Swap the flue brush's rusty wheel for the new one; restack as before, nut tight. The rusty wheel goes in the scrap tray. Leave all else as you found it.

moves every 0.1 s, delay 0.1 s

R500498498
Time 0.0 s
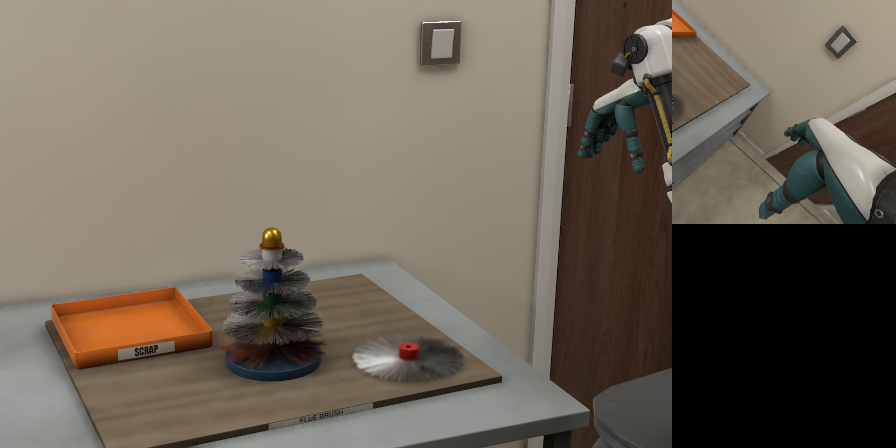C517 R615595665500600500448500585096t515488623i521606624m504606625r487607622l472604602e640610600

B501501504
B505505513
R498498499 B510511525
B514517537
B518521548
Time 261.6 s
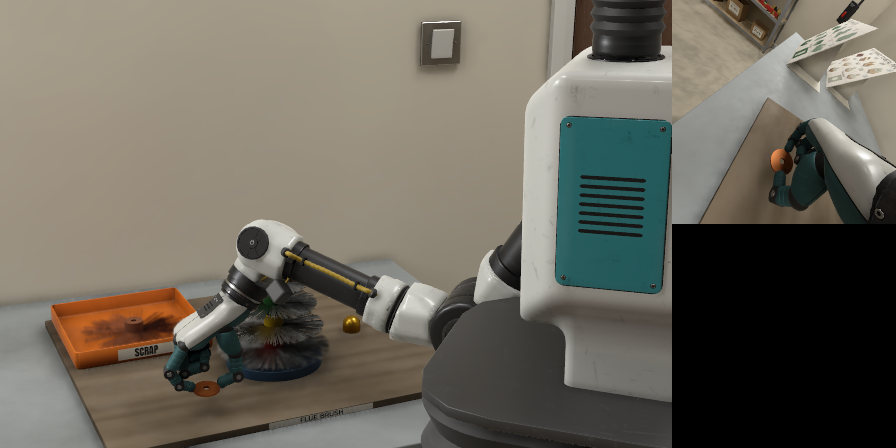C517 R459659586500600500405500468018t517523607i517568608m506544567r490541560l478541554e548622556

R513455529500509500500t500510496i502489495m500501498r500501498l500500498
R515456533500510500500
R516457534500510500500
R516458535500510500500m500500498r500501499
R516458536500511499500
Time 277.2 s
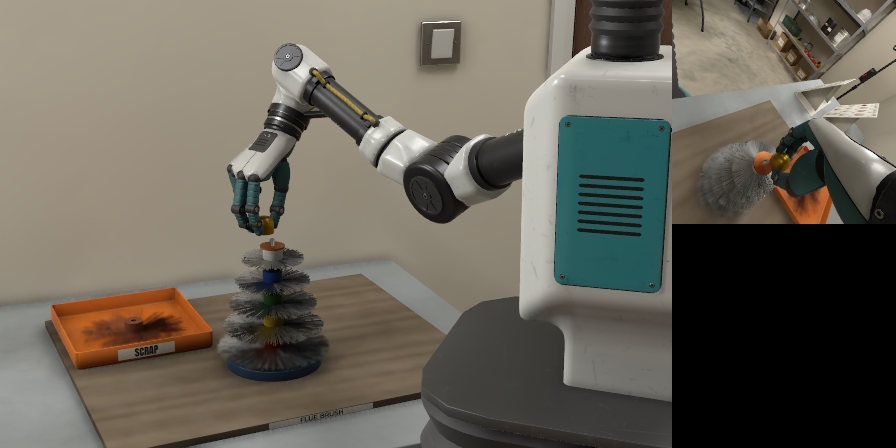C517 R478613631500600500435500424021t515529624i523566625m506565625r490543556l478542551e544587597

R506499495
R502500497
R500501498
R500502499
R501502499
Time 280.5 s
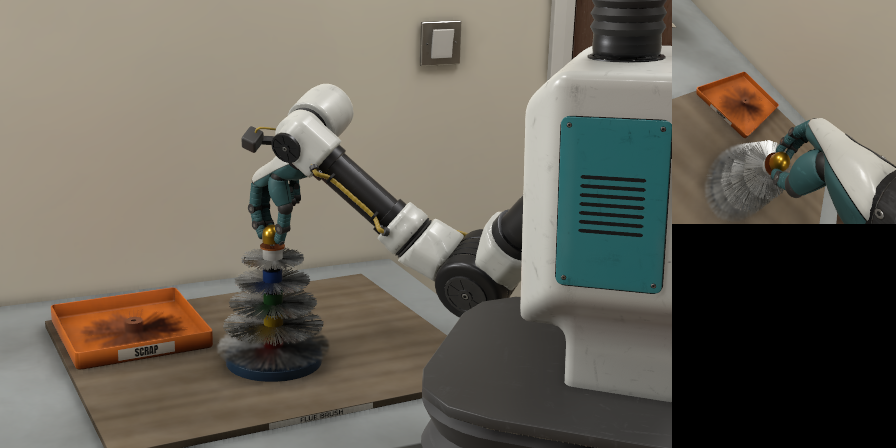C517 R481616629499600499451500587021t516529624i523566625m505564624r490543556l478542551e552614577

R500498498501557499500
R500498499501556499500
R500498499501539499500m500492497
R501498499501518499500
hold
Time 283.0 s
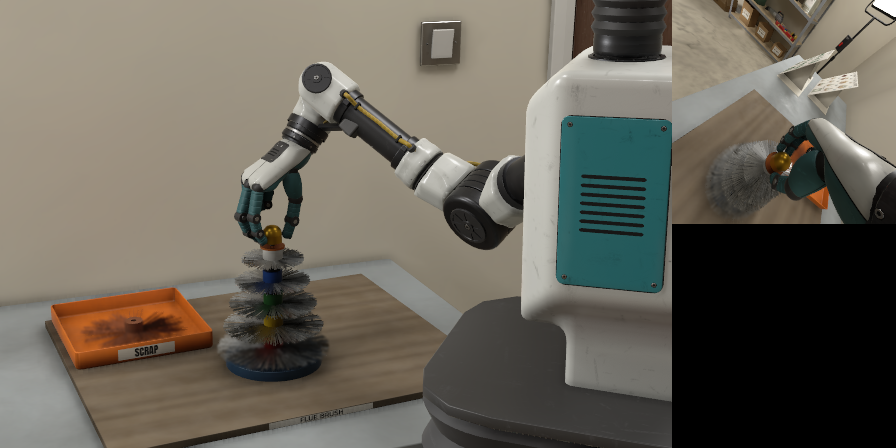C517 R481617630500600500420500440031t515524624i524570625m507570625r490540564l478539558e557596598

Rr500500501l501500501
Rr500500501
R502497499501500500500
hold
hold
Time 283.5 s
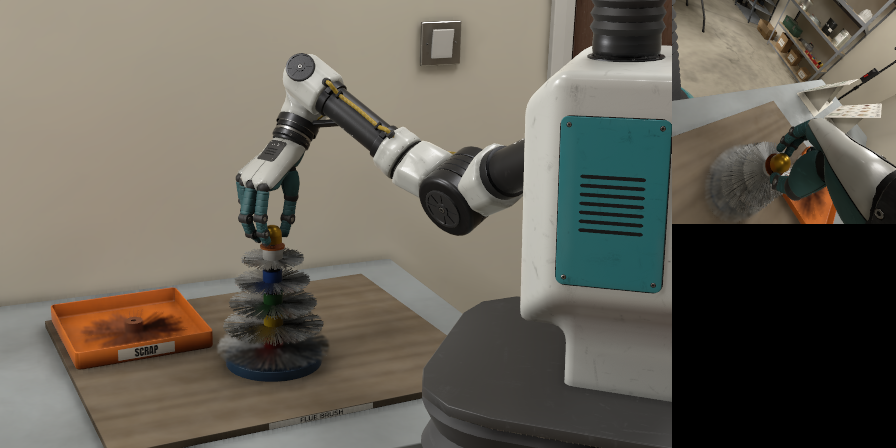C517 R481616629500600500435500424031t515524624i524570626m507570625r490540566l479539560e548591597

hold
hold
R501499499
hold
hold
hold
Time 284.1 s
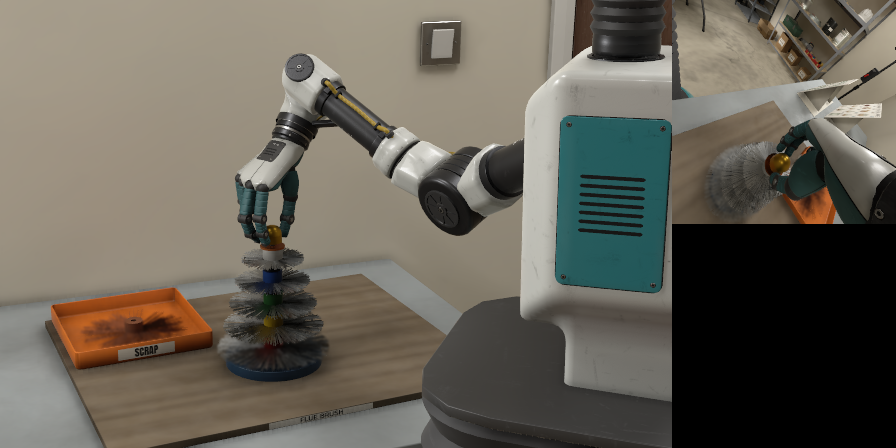C517 R480616630500600500435500424031t515524624i524570626m507570625r490540566l479539560e548591597

R501498499500502500500t500505500i500493500m500496501
R500498499500503500500
R501498498500504500500t500505500i500493499m500495500
R501498498500504500500t500501500i500497499m500499499
R501498499500504500500t500508498i499494498m500496498r500500499l500500499
R501498499500507500500t502516495i498491497m499493497r500500497l500500498
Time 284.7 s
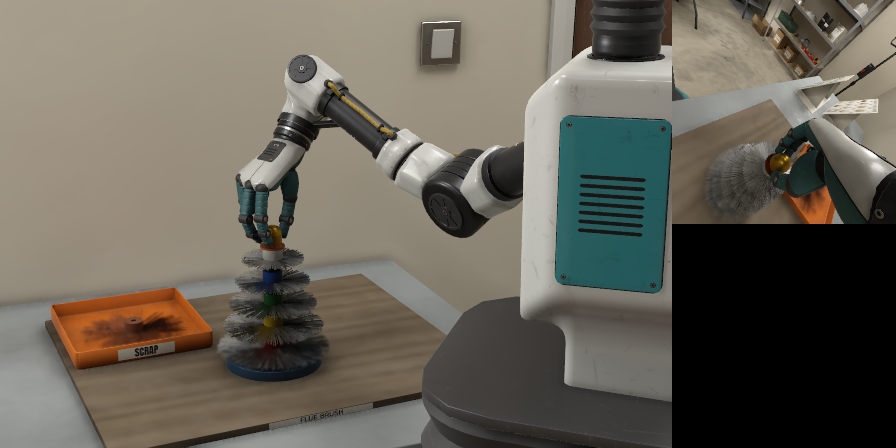C517 R480616629500600500431500428024t515527625i524565626m507567626r490540566l479539560e549592597

R501498499501523500500t502521493i498489496m499490496l501500497
R501498499501542500500i498489497r500500497
R501498499500552500500t502519494r500500497l501500497
R500498499500554500500i498488497r500500497
R500498499500555500500m500490497r500500497l500500498
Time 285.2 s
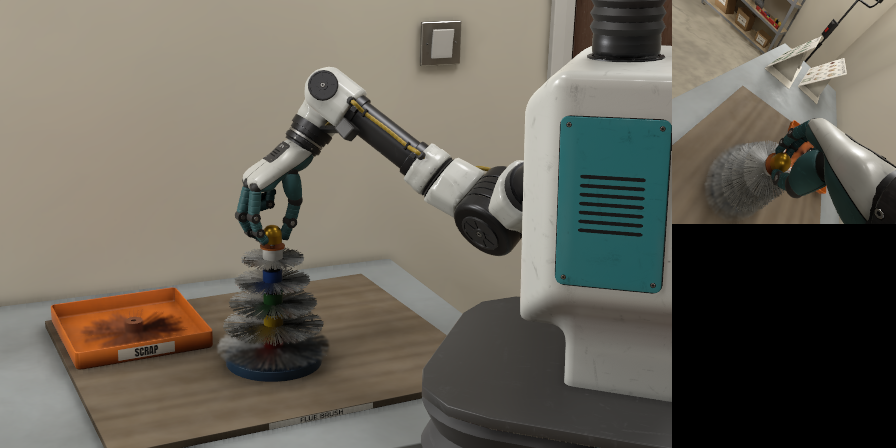C517 R481617629501600500405501469021t515529624i524565626m506566625r490540562l479539556e562599598

R500498499501555501500r500500497l500500498
R500498499501555500500
R500498499500555500500r500501498l500501498
R500498499500555500500
R501498500500555499500
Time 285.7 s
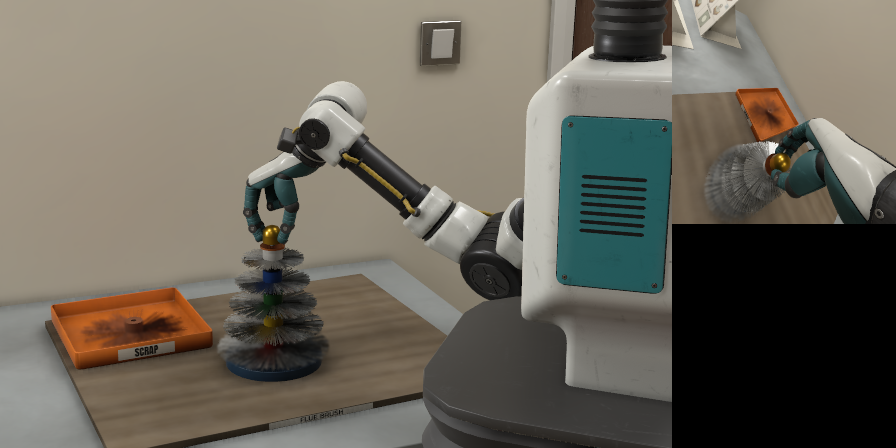C517 R480617629499600500420500560021t515529624i524564626m506565625r491540558l479539553e559612584

R501498499500555498500i498490497m500492497r499501499l500501499
R501498499500555498500
R501498499501555499500t501517495i498491497m500493497l500501499
R501497499501551499500t502519494i498490497r500501499l500501499
R501497499501533499500t501514496i499493498m500495498
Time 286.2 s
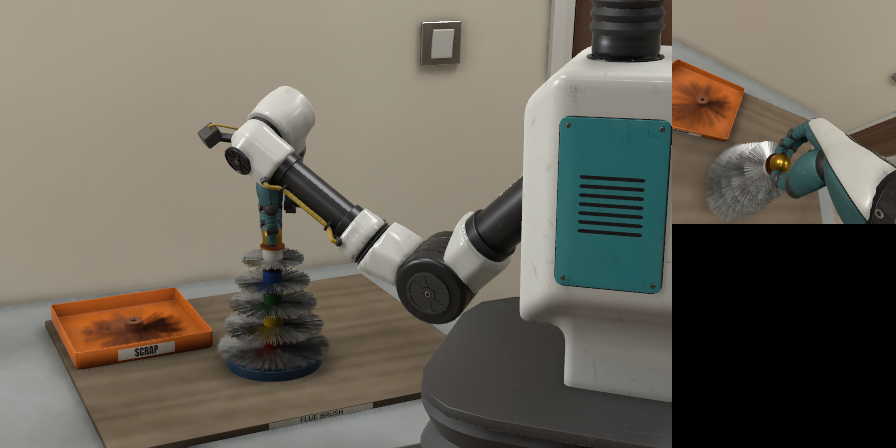C517 R480617629499600499502501600021t515528624i524563626m506565625r490541557l478541551e537610567

R501497499500514500500r500502499
R502497499500503500500
hold
Rt502516496i498492498m499494498
R501497499500499500500t501508498i499496499m500497499
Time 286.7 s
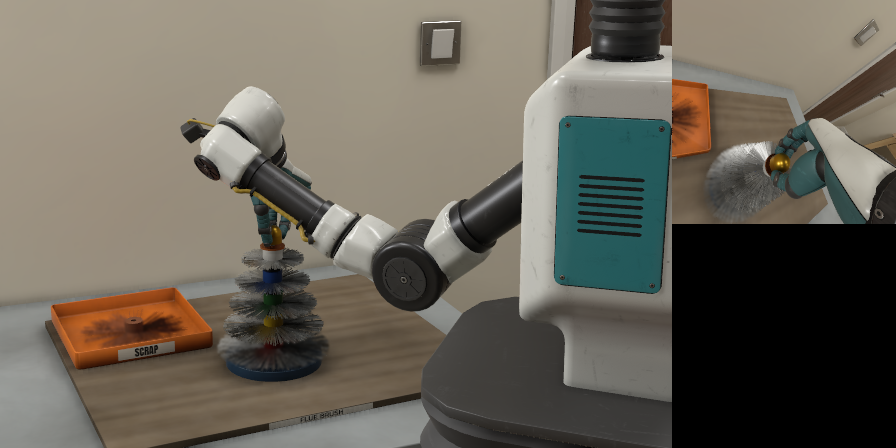C517 R480617629500600500532500595022t515528624i524563626m507565625r490543556l478542550e531606566

R501497499500498500500t499500500i500499500m501500500
R501498499500494500500t500498500i500502500m500502500
R501498499500488500500t500496500i500504500m500504500
R501498499500476500500i500504500m500504500
R501498499500462500500
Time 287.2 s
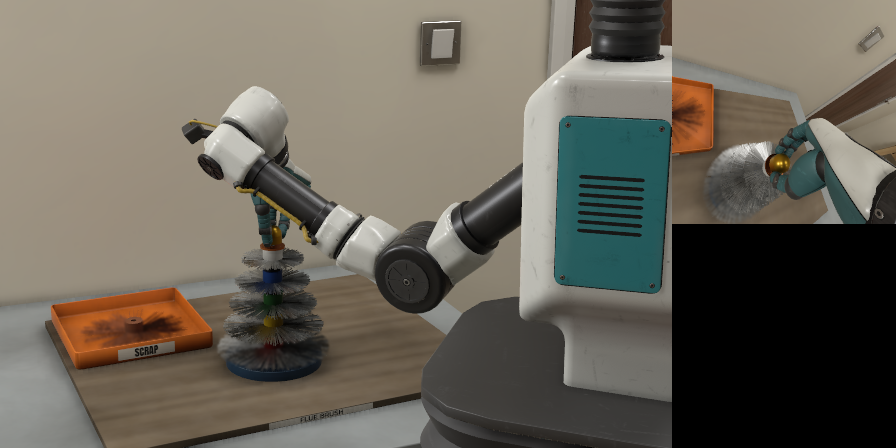C517 R480617630500600500524500597027t515525624i524566626m507568625r490543556l478542550e532608566

R501499498500451500500i500504500r500499501l500499501
R501498498500447500500i500502500r500497503l500499503
R500498499500446500500m499500500r500499505l500499503
R500498499500446501500r500497505l501499506
R500498498499447501500i499500499r500499506l501500504
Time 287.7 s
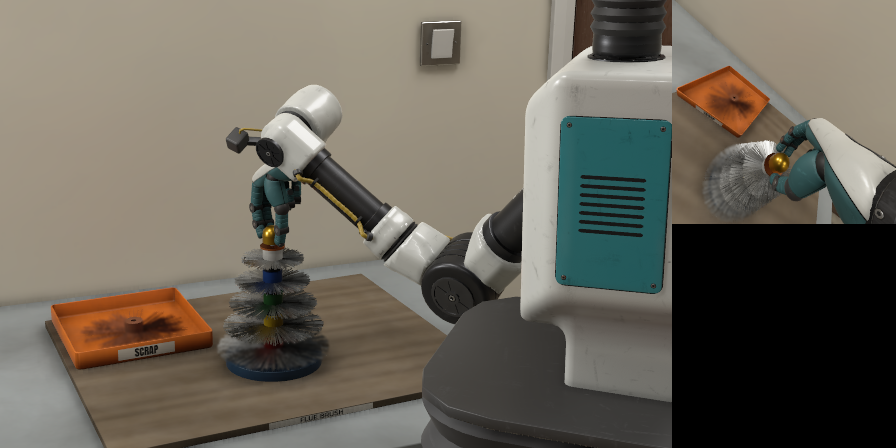C517 R481617630501600500447500585032t515523624i524570626m507570625r490541559l478541553e550614575

R501498497499447500500l500500503
R500498498499446500500r500501503l500500502
R500498499499447501500r500500502
R500497499499447501500
R501497499499447501500
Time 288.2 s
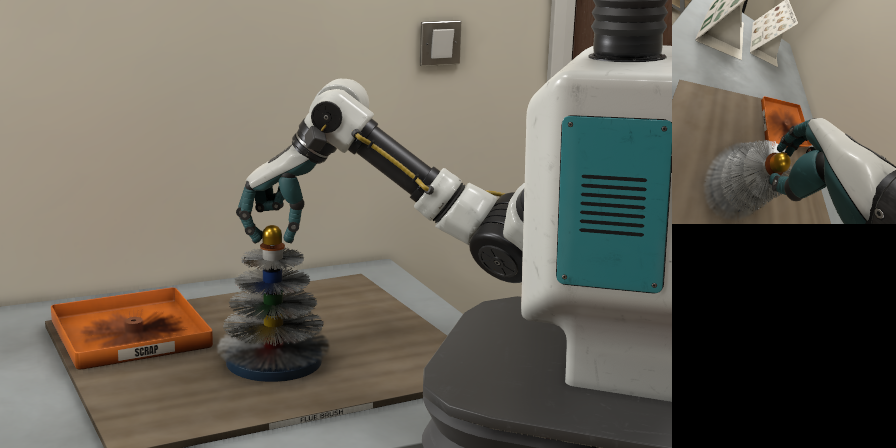C517 R480617629501600501400501508033t515523624i523570625m506570625r490540565l478540558e565604594

R500497499499447501500l500499501
R500498499499447500500
R500497498500458500500l501499501
R500497497500476501500
hold
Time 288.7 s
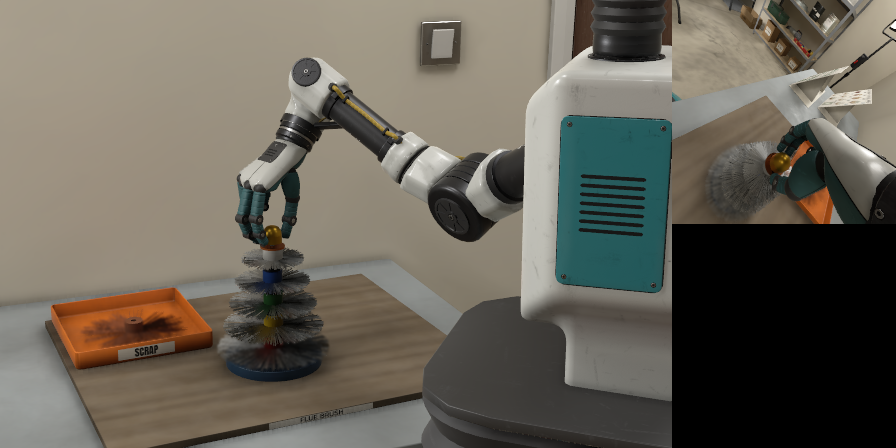C517 R480617630500600500430500429033t515523624i523570625m506570625r490540566l478539559e550592597

hold
hold
hold
hold
R500498499500502500500t500505500i500497500m500495500
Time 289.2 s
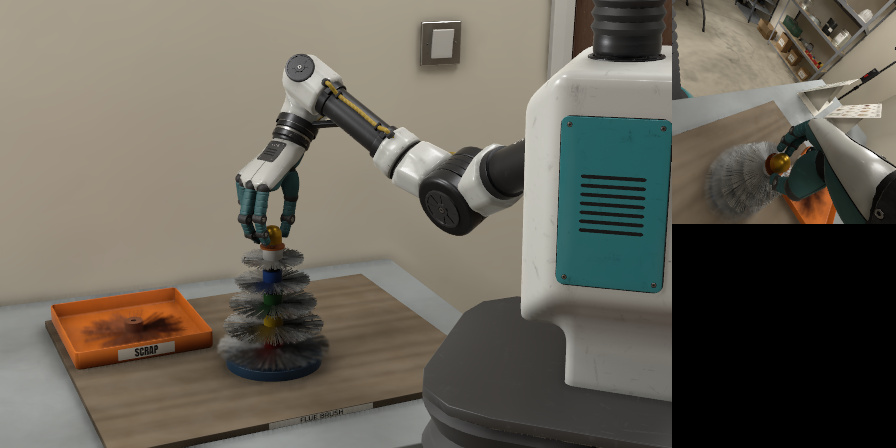C517 R480616629500600500435500424033t515523624i523570625m506570625r490540566l479539560e548591597

R501498499500503500500
R501499499501504500500t500505500i500497500m500495500
R501498499501504500500t500499500i500497501m500495500
R501498498500504500500t500499500i500497501m500499500
R501498498500507500500i500495500
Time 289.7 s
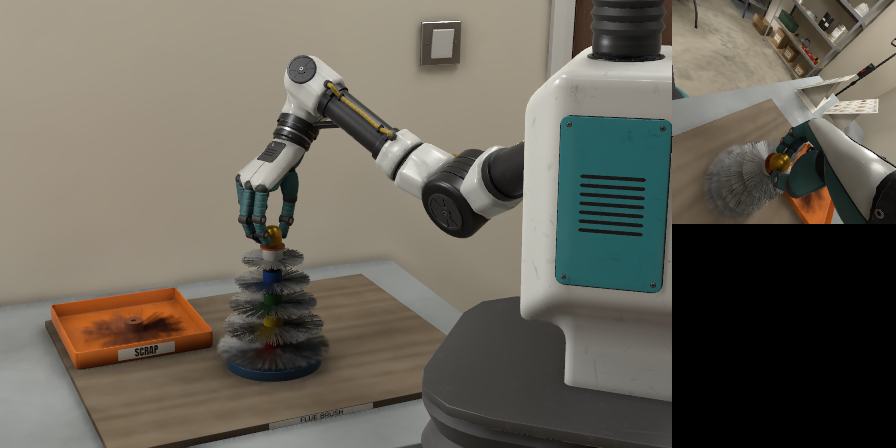C517 R480617630500600500431500428025t515526625i523567625m506565626r490540566l479539560e549592597

R501499499500524500500i500493499m500501499
R501499499500542500500t501506499i500497499m500496499
R502498499500552500500t502514497i499494498m500493498r500501498l500501498
R501498499500555500500t502520494i498490496m500489496r500500497l500500497
R500498499500555500500t502519494i498489496m500488495r500500497l501500497
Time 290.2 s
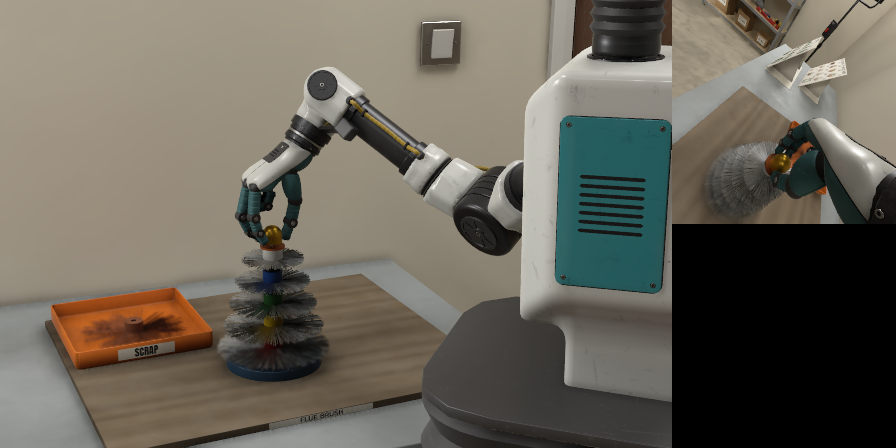C517 R480617629501600500405501469022t515527624i524564626m506565626r490540566l479539559e562599597

R500498499501555500500r500500497l501500497
R500498499501555500500r500500497
R501498499501555500500r500500497l500500498
R501497500501555500500i498490497r500500497l500500498
R501497500501555500500
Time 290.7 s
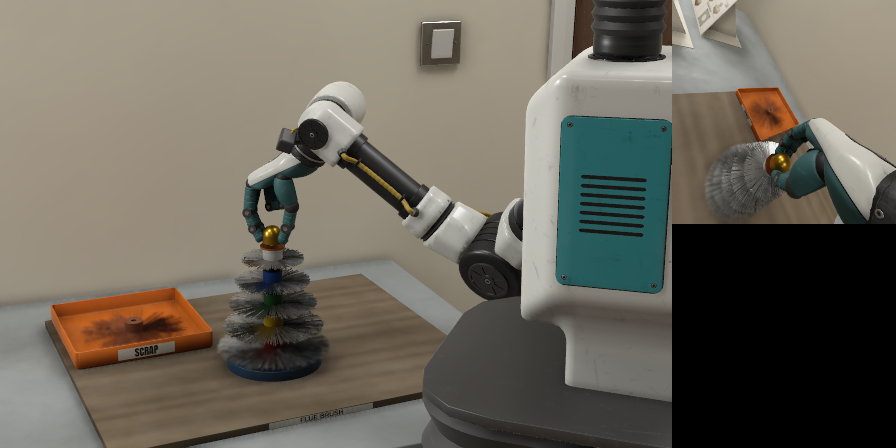C517 R480617629500600500420500560021t515528624i524563625m507564625r490540561l479539555e559612584

R501497499501556500500r500501497l500501498
R501498499501555499500
R501498499500555499500
R501497499500551499500r499501499l500501499
R501497499501534499500
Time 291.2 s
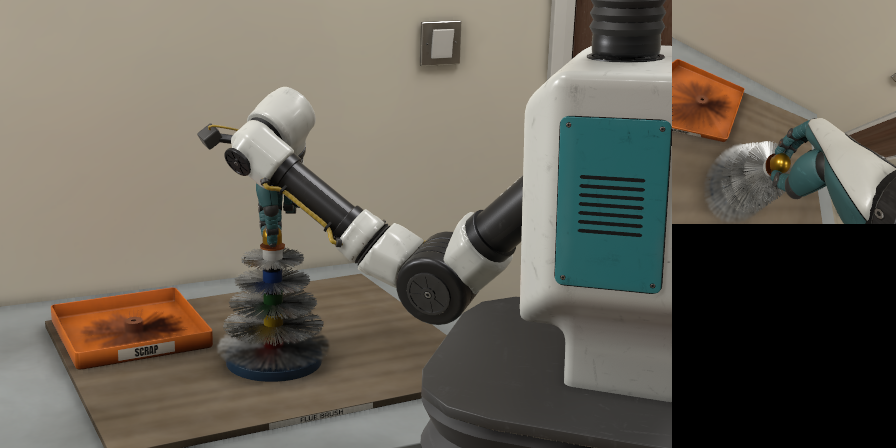C517 R480617630500600499502501600021t515528624i524563625m507564625r490541557l479540552e537610567

hold
Ri498491497r500502499l500501499
hold
hold
R501497499500499500500t501510498i499495499m499494498
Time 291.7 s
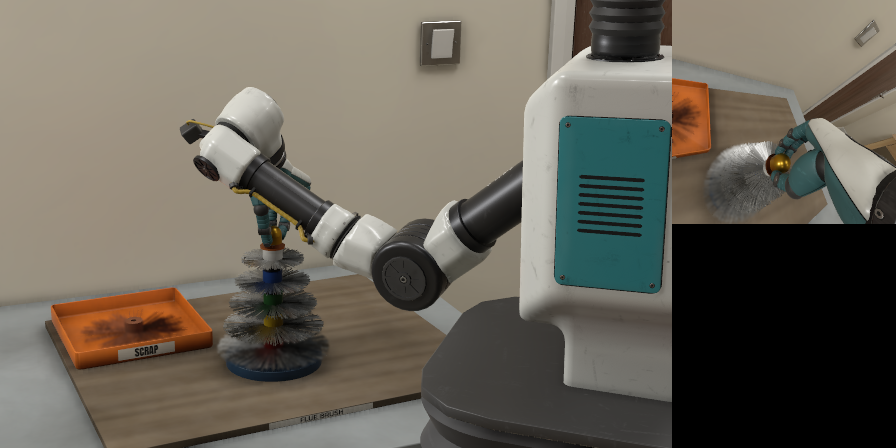C517 R480617630501600500531500595021t515528624i524563625m507564625r490543556l478542551e531606566

R501497499500497500500t500499500i501500500m500499500r500499500l500500501
R501497499500491500500t500498500i500502500m500502500
R501498498500483501500t500496500i500504500m501504500
R501498498500469501500i500504500m500504500
R501499499500456500500i500503500m500503500
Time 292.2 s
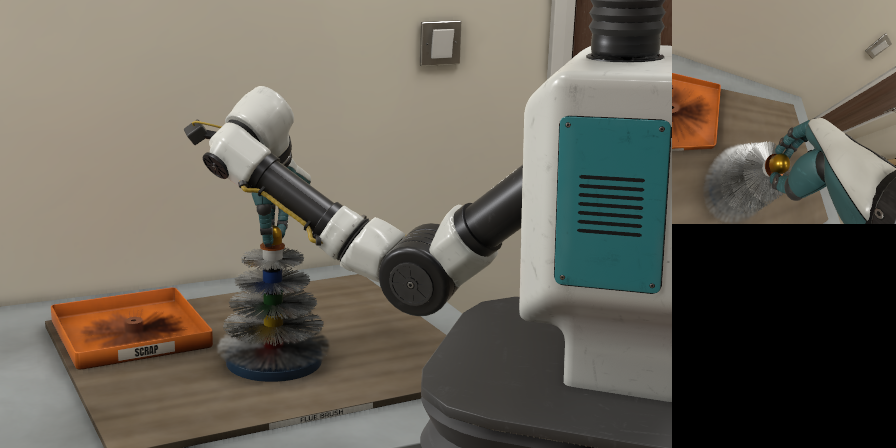C517 R480617629500600500514500599028t515524624i524566625m507567625r490542556l478542551e533608566

R501498499500449500500t500500499i500503500m500502500r500500503l500500501
R500498499500447500500t500501500i499502500r500499503l501498505
R500498498500446500500m500501500r500498507l501498503
R500498498500447500500r500499505l501498505
R500498498500447501500i500501500r500500504l501499504
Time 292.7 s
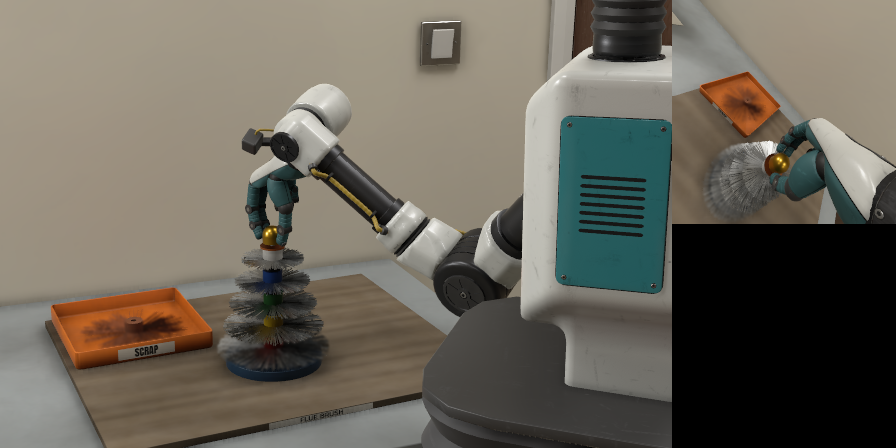C517 R480617630501600500432500574031t515524624i524570625m507570626r490540562l478540555e552614577

R501498498499447501500r500500502l501499503
R501498498499447500500r500500502l500500502
R501498499499447500500r500500502
R500498499499447501500
R500498499499447501500
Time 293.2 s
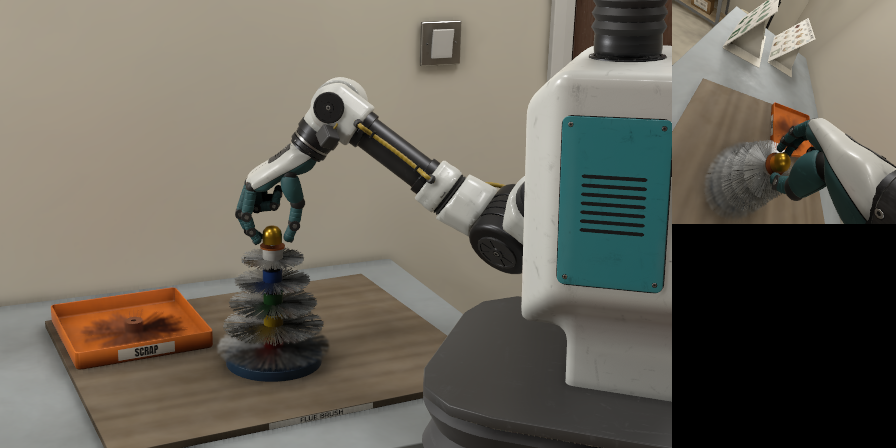C517 R481617629501600501400501490032t515524624i524570625m507570626r490540566l478539559e565603595

R500497500499447500500
R500497499499450500500
R500497497499467501500
R501497497500486501500
hold
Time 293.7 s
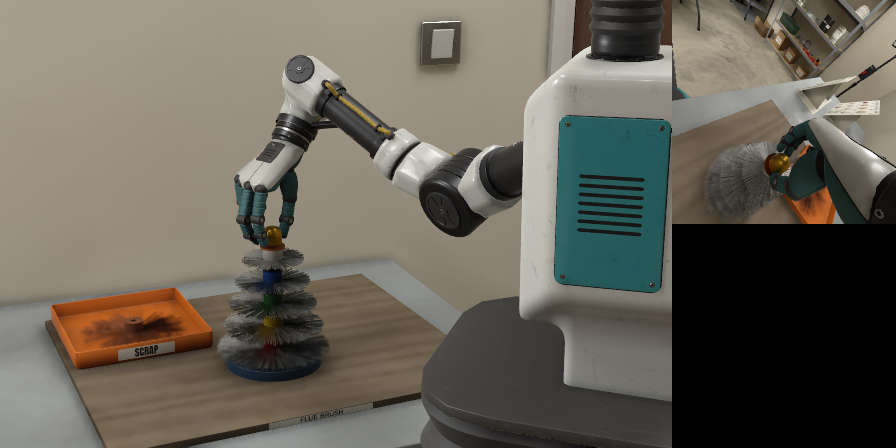C517 R480617629500600499434500425032t515524624i524570625m507570626r490540566l478539560e549591597

hold
hold
hold
R499499499500502499500t500505500i500495500m499494500
R500499499500503499500
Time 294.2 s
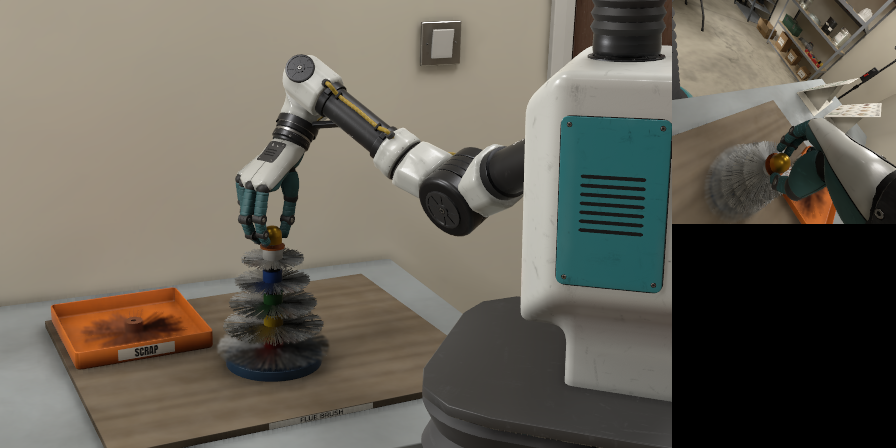C517 R480617629500600500434500425031t515524624i524570625m507570626r490540566l478539560e548591597

R500498499500504500500t500505500i500495500m500494500
R501498498500504501500t500499500i500495500m500494500
R501498498500504500500t500505499i500498500m500498499
R501498499501507500500t501513496i499495498m500495497r500500498l501500498
R501499499501523500500t502521494i499493497m500492496r500500497
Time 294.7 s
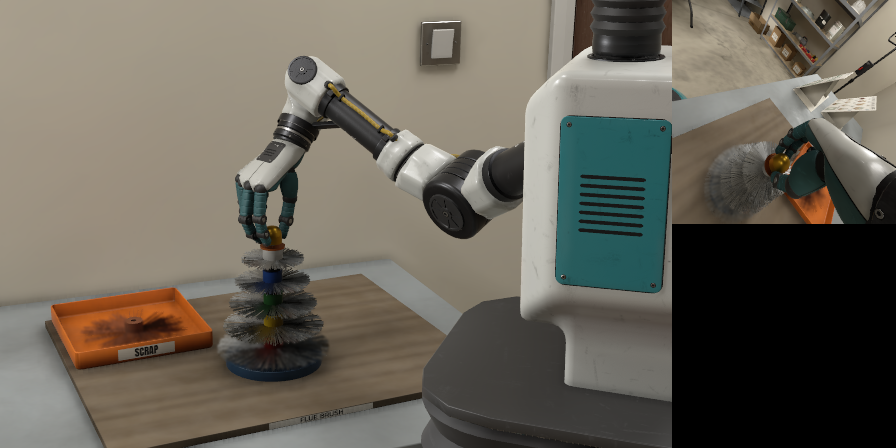C517 R480617629500600500429500430023t514526625i524565626m506564626r490540566l478539560e550592597

R501498499501541500500t503521494i498492497m500491496r500500497l501500497
R501498498500552500500i498491497m499491496r500500497
R501498498500555501500i498490497m499490496r500500497l501500498
R500498498500555501500r500500497l500500498
R499498498500555500500r500500497l500500498
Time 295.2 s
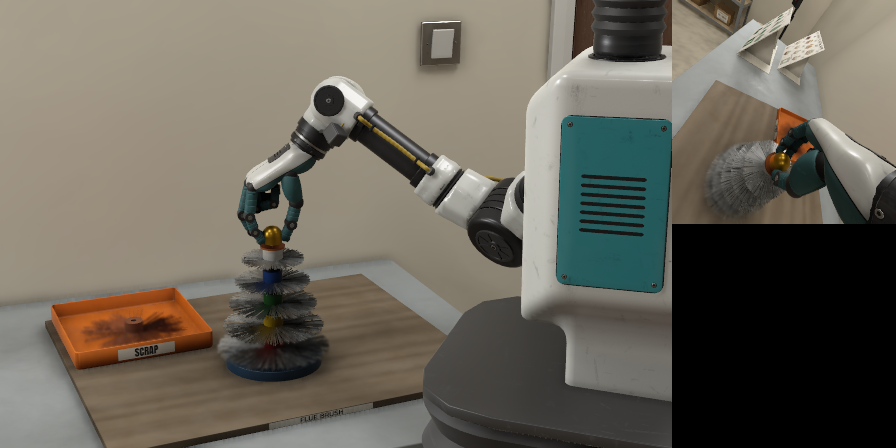C517 R480617630501600500400501497021t515529624i524565625m506564625r490540561l479539556e565602596

R499498498500555500500
R499498498500555500500r500501497l500501498
R499498499500555500500
R499498499500555500500
R500498499501556499500m500492497r499501499l500501498
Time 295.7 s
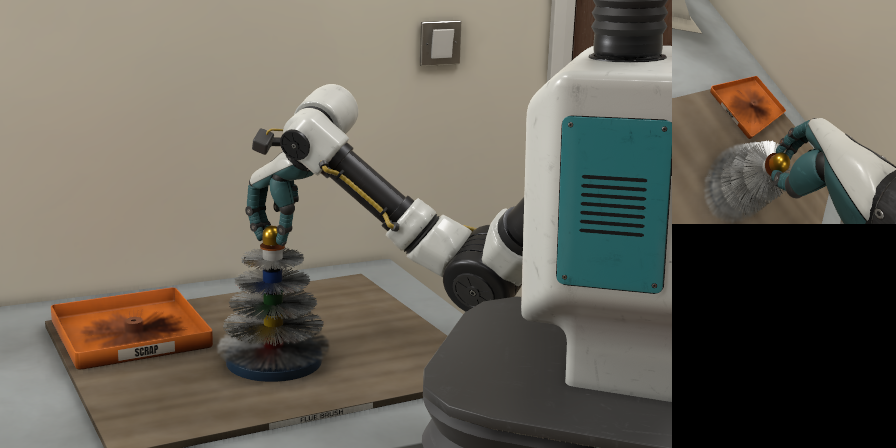C517 R480617630500600499440500580021t514528624i523564625m506563625r490541557l479540553e555613579

R499498499501555499500
R499498499500555499500
R499497499500551499500t504520494i499491498r500501499l500501500
R499497499500533499500
R500497499500515499500
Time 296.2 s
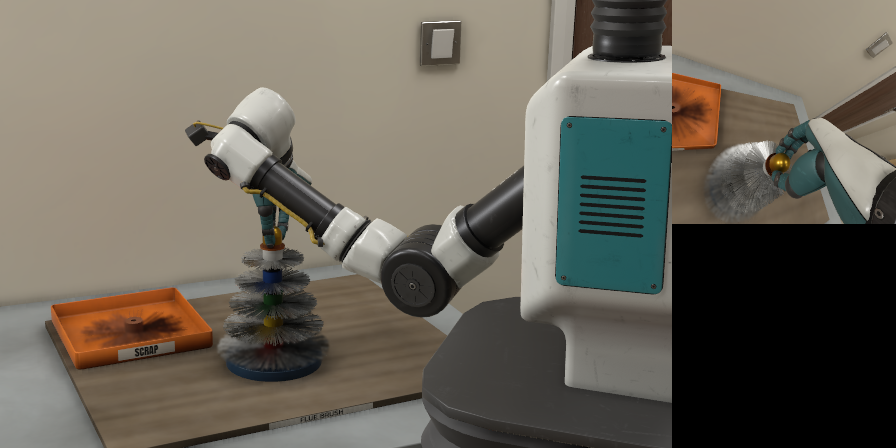C517 R480617629500600500526500597021t514528624i524564625m506563625r490542556l478542551e534608566

hold
hold
R499498499500498500500t503515496i499493498m500493497
R499498499500495500500t501505499i500498499m500498499
R499498499499490500500t500499500i500501500m500501500
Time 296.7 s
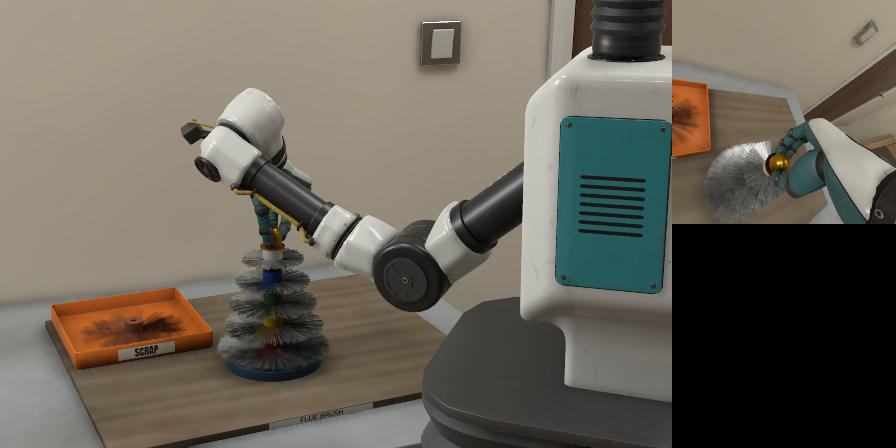C517 R480617629500600501531499595021t514528624i524564625m506563625r490543556l478542551e531607566

R499498499499483499500t500497500i500503500m500503500
R500498499499469499500t500496500i500505500m500505500
R500498499500456500500t500496500m500506500r500500503l501498502
R501498499500448500500t501498500m500505500r500499504l500499503
R501498498500447500500t501500500m500502500r500498507l501498505
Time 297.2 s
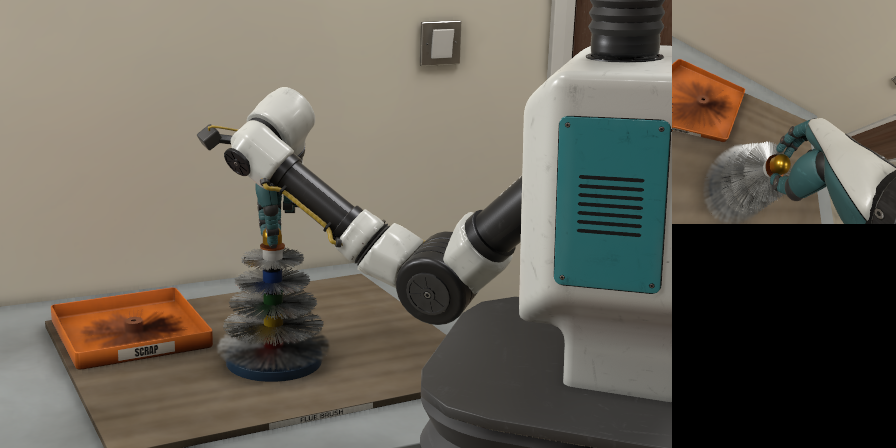C517 R480617630500600500482500598032t514523625i524570625m506570625r490542558l478541552e539612568

R501498498500447500500r500499504l500499503
R500498498499446500500m500499500r500501503
R500498498499446500500r500500502l500500502
R501498498499446500500r500500502
R501499498499446500500
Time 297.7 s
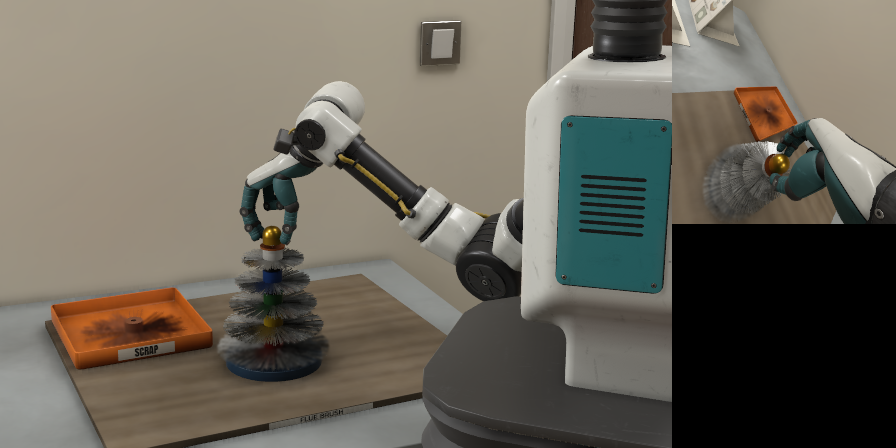C517 R480617630501600501411500545032t515523624i524570625m506570625r490541564l478540557e560611585

R501498499499447500500r500499501l501500502
R500498499499447501500r500499501
R500497499499446501500
R500497499499447500500r500500501
R500497499499450500500
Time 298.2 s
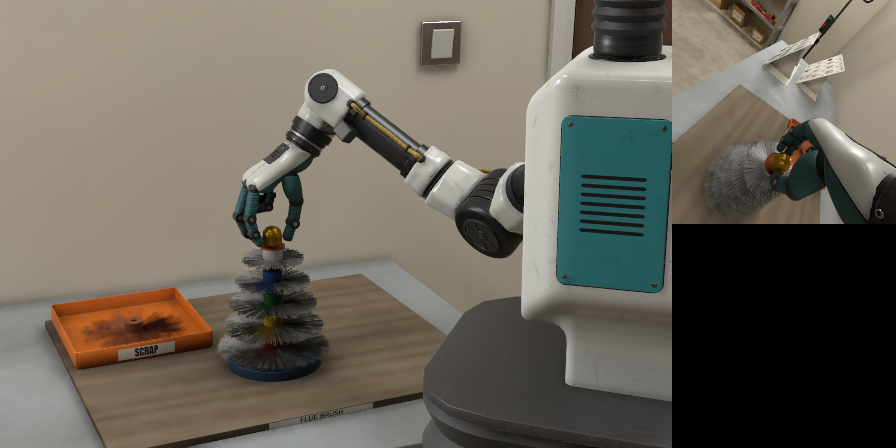C517 R480617630501600501411501455032t515523624i524570625m506570625r490540566l479539559e561599597

R500497498499467500500
R501497497500485501500
hold
hold
hold
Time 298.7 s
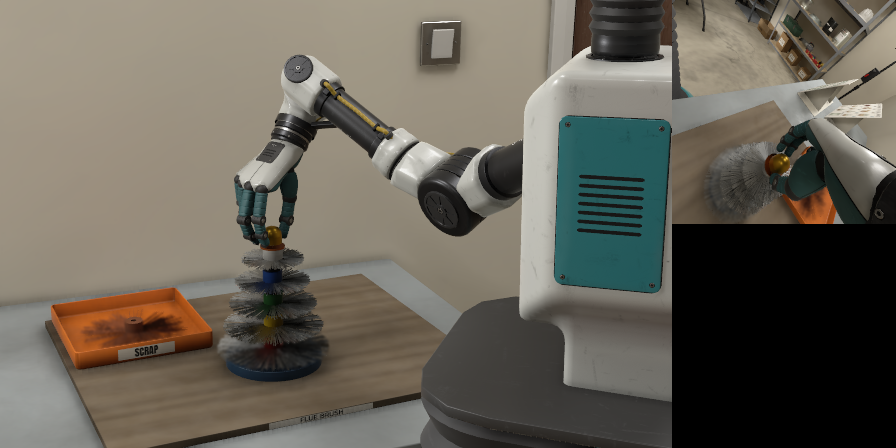C517 R480617629500600500435500424032t515523624i524570625m506570625r490540566l479540559e548591597

hold
R500499499500502499500t500506500i500495500m500495500
R500499499500503499500
R501498499500504500500t500505500i500495500m500495500
R501498499500504501500t500500499i500499500m500494500
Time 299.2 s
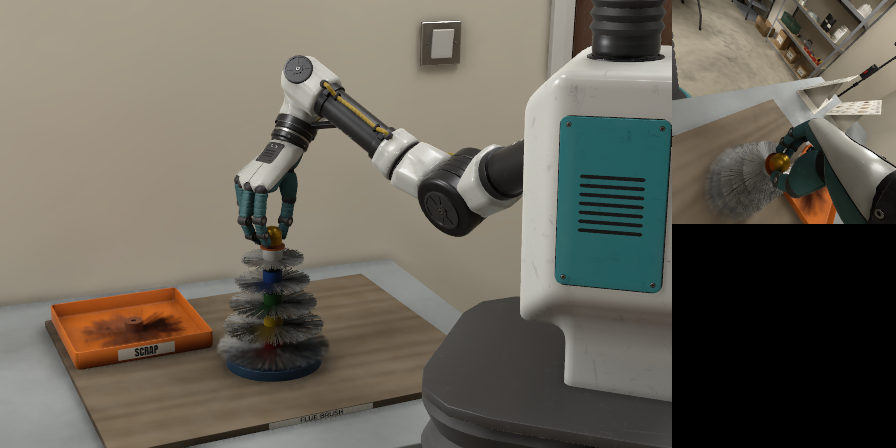C517 R480617630501600500432500426025t515526625i524566626m506566626r490540566l479540559e548591597

R501498499500504500500t501504499i499498499m500498499
R501498499500507500500t501513497i499494498m500495497r500500498l500500498
R501498499501524500500t502516496i499493498m500494497r500500497
R501498499501542500500r500500497l501500497
R501498498500552500500i498493498r500500497
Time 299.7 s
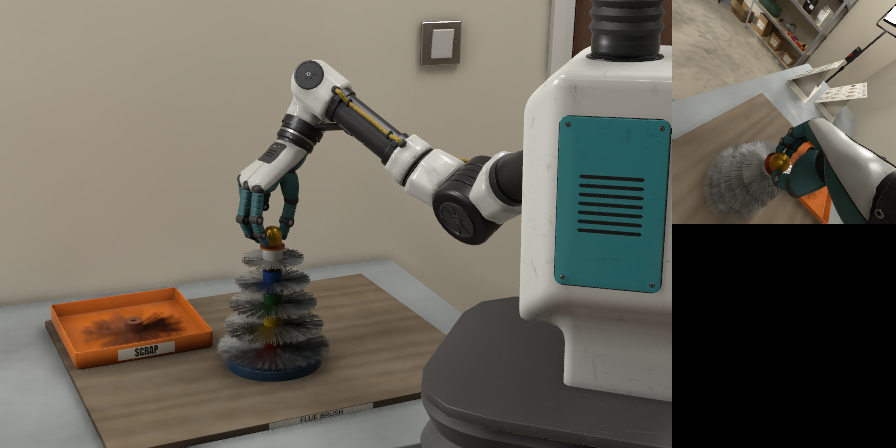C517 R480617630501600500417501445022t515528624i524566625m506564625r490540564l479540558e553594598

R501498498500554501500t502514496i498492498m500494498r500500497l501500498
R500498498500555500500t503516495i498491497m499493497r500500497l500500498
R500498498500555500500t503518495i498489497m499492497r500500497l500500498
R499498498500555500500t503519494l500500498
R499498499501555500500r500501497l500501498
